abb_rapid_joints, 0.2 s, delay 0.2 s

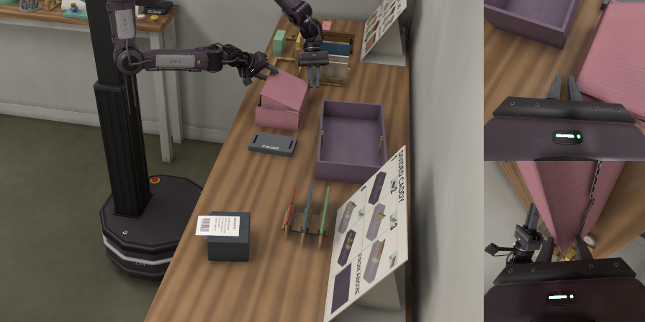R joints -3 7 -30 92 -17 -30 -56, 496 59 976, 58 57 -58, -71 1 -70, 42. L joints 69 13 -124 32 -13 38 -112, 660 93 936, 19 -58 -79, -95 -31 -1, 13. Torso joints 945. Base. Camera 820 -1813 1984, -18 78 -60, 97 23 0
T_ROB_R: MoveAbsJ [-2.7,7.1,-29.5,91.8,-17.0,-30.1,-55.6], vmax, fine, tool0;
T_ROB_R: g_MoveTo 41.5;
T_ROB_L: MoveAbsJ [68.7,12.7,-123.9,31.6,-12.9,38.1,-111.8], vmax, fine, tool0;
T_ROB_L: g_MoveTo 12.8;
Set_torso [944.6];
Set_base [0.0,0.0,0.0];

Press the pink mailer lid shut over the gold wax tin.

T_ROB_R: MoveAbsJ [0.3,4.7,-25.8,90.1,-27.4,-38.7,-46.7], vmax, fine, tool0;
T_ROB_R: g_MoveTo 40.2;
T_ROB_L: MoveAbsJ [68.7,12.8,-123.8,32.2,-12.9,37.8,-111.8], vmax, fine, tool0;
T_ROB_L: g_MoveTo 13.2;
Set_base [-0.1,0.0,0.0];
